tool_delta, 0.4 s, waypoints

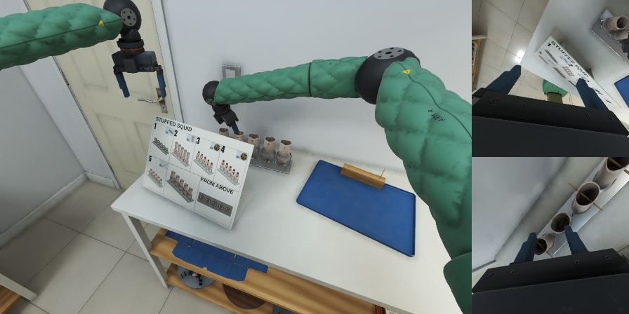R -15 480 794, 29 89 36, 56 15 -81, 55. L -295 267 653, 0 100 0, 100 0 0, 110. Base. Camera 641, 0 63 77, 100 0 0

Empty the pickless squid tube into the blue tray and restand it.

R507514501517518455500 L500500500 B500500500
